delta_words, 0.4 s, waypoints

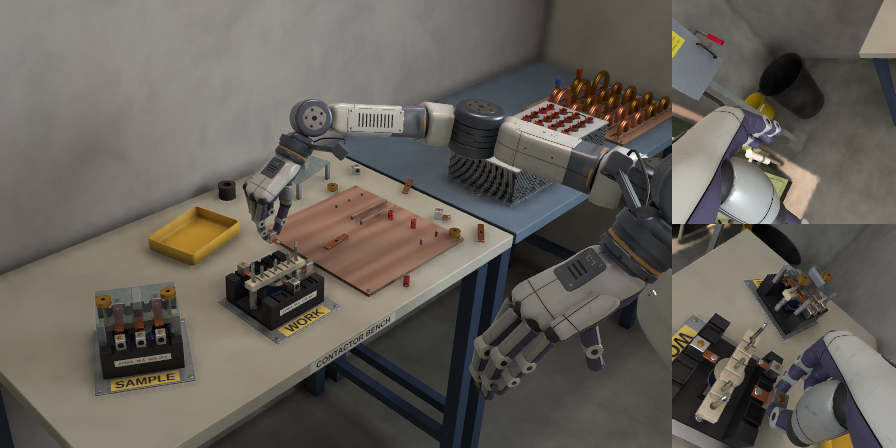R -98 790 1287, -2 100 -4, -71 -4 -70, 3, tips 15 35 124, 16 61 125, 7 45 63, -10 43 56, -22 42 51. L 212 515 602, 0 100 0, 99 0 17, 96, tips 15 12 123, 21 -106 124, 4 -106 125, -13 -107 122, -28 -104 102. Base. Camera 904, 2 51 86, 100 -3 0

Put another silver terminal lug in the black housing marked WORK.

R left 2 down 38 away 1 tipaway 0 close 3t501512496i501489497m500499501r500500500l501499501 L right 1 away 1 B500500500
